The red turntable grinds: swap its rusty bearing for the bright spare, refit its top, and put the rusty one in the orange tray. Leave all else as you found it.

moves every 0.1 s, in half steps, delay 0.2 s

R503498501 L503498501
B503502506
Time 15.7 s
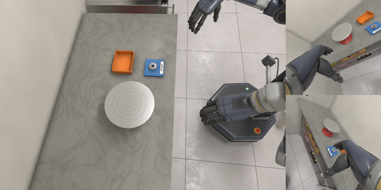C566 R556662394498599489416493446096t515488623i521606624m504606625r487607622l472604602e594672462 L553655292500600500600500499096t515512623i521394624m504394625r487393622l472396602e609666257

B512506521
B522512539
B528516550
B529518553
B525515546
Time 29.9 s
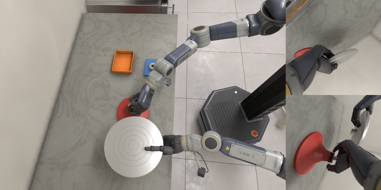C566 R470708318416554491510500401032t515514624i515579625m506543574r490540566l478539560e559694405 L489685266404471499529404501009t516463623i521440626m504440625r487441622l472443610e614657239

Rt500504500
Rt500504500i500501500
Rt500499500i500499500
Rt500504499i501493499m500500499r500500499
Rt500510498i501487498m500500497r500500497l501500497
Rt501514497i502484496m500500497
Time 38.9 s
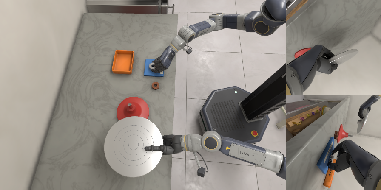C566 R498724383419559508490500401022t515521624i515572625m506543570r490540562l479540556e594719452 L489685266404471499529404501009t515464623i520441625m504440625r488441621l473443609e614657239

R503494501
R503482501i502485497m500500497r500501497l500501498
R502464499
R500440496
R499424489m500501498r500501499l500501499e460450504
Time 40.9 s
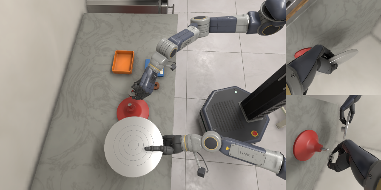C566 R474692325420559492510500400022t515521624i515572625m506545563r490542556l478542551e557685411 L489685266404471498529404501009t515464623i520441625m504440625r488441621l473443609e614657239

R489512472
R496506488
R502500499 Lt501489497i500513495r500504498
hold
hold
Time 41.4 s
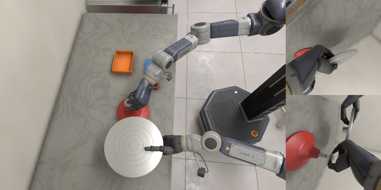C566 R470695318420559492509500400022t515521624i515572625m506545563r490542556l478542551e557684403 L489685266404471499529404500009t515464623i520441625m504440625r488441621l473443609e614657239

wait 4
R504496504
hold
hold
hold
R504506503
R505516502t499515497r500501500
R504520503
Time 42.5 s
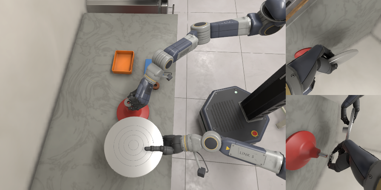C566 R470695318419559492509500400022t515521624i515572625m506545563r490542556l478542551e557685403 L489685266404471499529404501009t515464624i521441625m504440625r487441621l473443609e614657239

R504522503
R504528503
R504536504e504518503
R504536504e504516503
R502528504t501511498i502489498e504514498
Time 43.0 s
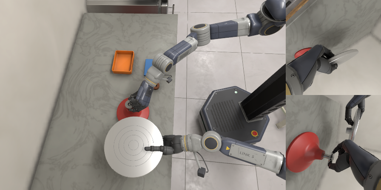C566 R471701318419559492509500400022t514521624i515572625m506545563r490543556l478542551e558688403 L489685266404471499529404501009t515464624i521441625m504440625r487441621l473443609e614657239

R504516503t500504499i500496499e503508496
R504502503t500499500i500501500
Rt500498500i500502500
Rt500497500i500503500
Rt500496500i500504500
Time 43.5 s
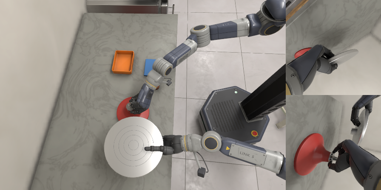C566 R471708318419559492509500400025t514520624i515574625m506545563r490543556l478542551e558691404 L489685266404471499529404501009t515464624i521441625m504440625r487441621l473443609e614657239

Rt500494500i500505500m500499505r500499502l500499501
Rt501495500m500500506r500498506l501498505
Rm500500506r500499504l500499504 Lr501503499
Rm500500505l500499502
Rm500499505r500500502l500500502
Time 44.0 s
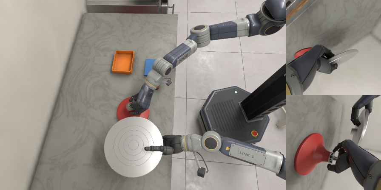C566 R471708318419559492509500400033t514514624i515580625m506544567r490541559l478540553e558691404 L489685266404471499529404501009t515464624i521441625m504440625r487441621l473443609e614657239

hold
Rr500500502
Rr500500502l501500502
Rr500500502
R506496504t500496500i500504500r500500502
R520494504l500500501
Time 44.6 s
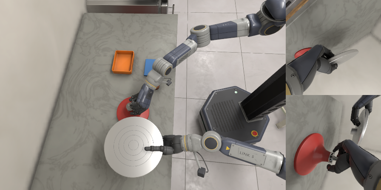C566 R471708318419559492509500400034t515513624i515580625m506544574r490541564l479540558e558691404 L489685266404471499529404501009t515464624i521441625m504440625r488440621l473443609e614657239

R537492506r500499501
R557484512r500499501
R570480524
R550476551500506500500
R518476578500512500500e509502560 L503494505
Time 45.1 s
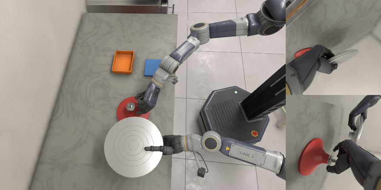C566 R482705321419558492509500400040t515509624i515584625m506544574r490540566l478540559e560694413 L489685266404471499529404500009t515464624i521441625m504440625r488440621l473443609e614657239

R496478591500514500500e511498559 L499494516501502502500
R486480594501514502500e512498552 L495494531501504502500
R482480596501514502500 L493494553500508504500
R482478594500514500500 L490496570500510504500
R483478588500514500500 L489496577501512502500
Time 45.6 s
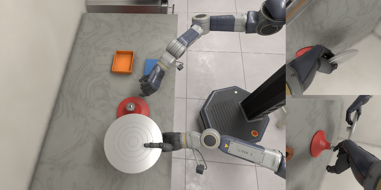C566 R482700342418557501498500400040t515509624i515584625m506544574r490540566l478540559e562695426 L488685271404471501529404500009t515464624i521440625m504440625r488440621l473443609e613657240

R487482582501512502500 L488496580501512502500
R492486562501510502500 L488496580501512502500
R494490538500508500500 L488496580502512504500
R498492519 L489498577500512504500
R501496506 L489500572501510502500
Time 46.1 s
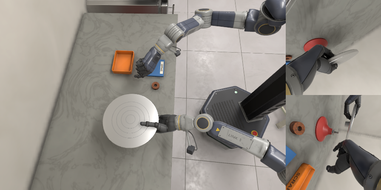C566 R477696364419557511487500401040t515509624i515584625m506544574r490540566l478540559e567695438 L484685295405471512529404496009t515464624i521441625m504440625r488440621l473443609e603659247

L492502560501506502500t502489496m500506497r500503499
L495506549501504502500
L496510538
L497508526
L500502513
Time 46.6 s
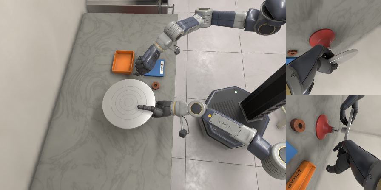C566 R477695365419557511486500401040t515509624i515584625m506544574r490540566l478540559e567695438 L481688311406471518528404495009t515464623i521441625m504440625r488440621l473443609e595662254

hold
hold
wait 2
R504498498
R503498496 L504494500
hold
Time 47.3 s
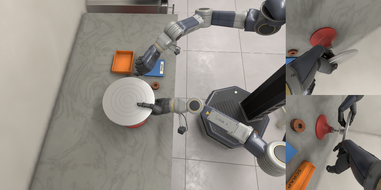C566 R477695365419557511486500401040t515509624i515584625m506544574r490540566l478540559e567695438 L481689312406471518528404495009t516464623i521440625m504440625r488440621l473443609e594663255

hold
hold
R514506497500496500500e504502507 L501502497
R528518493500492500500 L498510496503500501500
R542530486500490500500 L499514498504500500500
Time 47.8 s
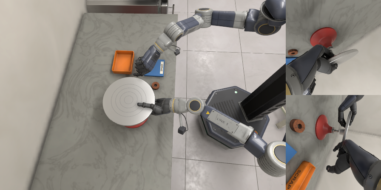C566 R478696364419557510488500401040t515509624i515584625m506544574r490540566l478540559e567695438 L481689312406471518528404495009t516464623i521441625m504440625r488440621l473443609e594663255

R556540482500486500500 L501512502
R561546479500484500500 L503516501
R562548481500484500500 L504520498
R563550478499482498500 L504522498
R559548480499482498500 L502522499500500500500t501492498i499510497m500504499r500502499l501501500
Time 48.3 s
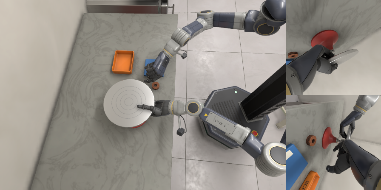C566 R490706359418557501499500400040t515509624i515584625m506544574r490540566l478540559e572703441 L481694312406472518527404493009t516464623i521441625m504440625r488440621l473443609e594667255

R544548485500488500500e526530507 L503510501t500497499i500503499m500501499r500501500l500501500
R526548489500494500500e521524503 Lt500501500i500499500m500499500r500499500l500499500
R511542495 Lt500502500i500498500m500498500r500498500l500498500
R502534499500498500500t500504500i500496500 Lt500503500i500497500m500497500r500497500l500498500
R498528501t500505500 Lt500504500i500497500m500496500r500496500l500495500
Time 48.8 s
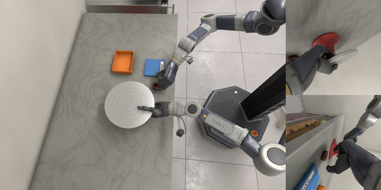C566 R501721354419557492510500401040t515509624i515584625m506544574r490540566l478540559e581714444 L481698312406472518527404493013t515465624i521438626m504438625r488438621l473442609e593670255

R498524501t500503500i500498500 Lt500509500i500491499m500492500r500492500l499487500
R500514500t501504500i501496500 Li500493499m500494500
Rt501509499i501491499m500500498r500500498l501500498 Lt500506501i500496500l500492500
Rt500499500i500500499m500500501r500500501l500499500 L504500498t500503501l500497500
Rt500501500i500498500r500500501 Lr500499500
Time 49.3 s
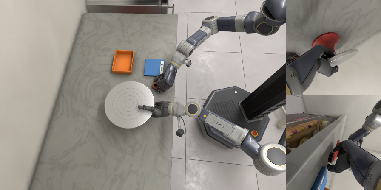C566 R501726354419557491511500401029t515517624i515577625m506544573r490540566l479540559e583716443 L481698312406472518527404493030t515475624i521429625m504430625r488430621l473429609e593671255

Rt500503501i500496501m500500501r500500501l500500501
Rt500504500i500496500
Rt500504500i500495500
Rt500501500i500499500
Rt500506499i500494499m500500499r500500499
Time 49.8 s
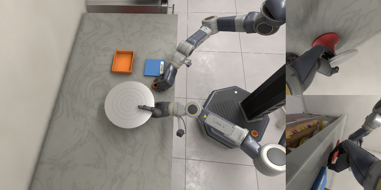C566 R501726354419558491511500401024t515519624i515573626m506544574r490540566l479539559e583716443 L481698312406472518527404493032t515476625i521430625m504429625r488429621l473428609e593671255

Rt500511498i501488498m500500497r500500497l501500497
Rt501515497i502485497m500500497
Rm500500497r500500497
Rt501515497m500500497r500500497l501500498
Ri501486497m500500497r500500497l501500498
Rm500500497r500500497l500500498
Rm500500497r500500497l500500498
